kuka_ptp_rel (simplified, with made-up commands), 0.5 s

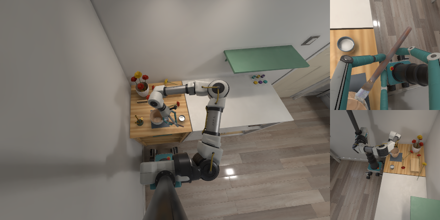R joints 114 21 -115 106 -63 102 111, 333 -113 1017, -30 -48 -82, -84 55 -1, 35, tips 0 -4 198, 26 16 199, -34 16 200. Torso joints 350. Base. Camera 71 -9 1853, 42 -3 -91, -8 -100 0

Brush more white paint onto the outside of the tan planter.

PTP_REL {A1 0.52, A2 1.66, A3 1.88, A4 1.09, A5 -1.74, A6 -2.96, A7 -0.48}
GRIP(37.3)
